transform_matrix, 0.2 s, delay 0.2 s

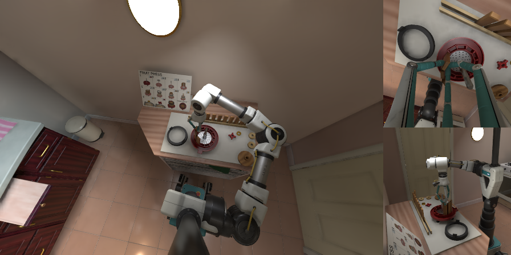R 477 86 170, -1 3 -100, -3 -100 -3, 6, tips 0 -14 199, 4 6 197, -5 6 197. Base. Camera 102 13 948, 43 13 -90, 28 -96 0
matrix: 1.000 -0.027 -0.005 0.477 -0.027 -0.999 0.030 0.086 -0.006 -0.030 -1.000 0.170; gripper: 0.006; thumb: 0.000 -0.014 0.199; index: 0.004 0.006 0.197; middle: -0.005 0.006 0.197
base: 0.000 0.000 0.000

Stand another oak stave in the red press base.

matrix: 1.000 -0.027 -0.005 0.478 -0.027 -0.999 0.030 0.086 -0.006 -0.030 -1.000 0.159; gripper: 0.000; thumb: 0.000 0.002 0.193; index: -0.009 -0.005 0.191; middle: 0.008 -0.005 0.191
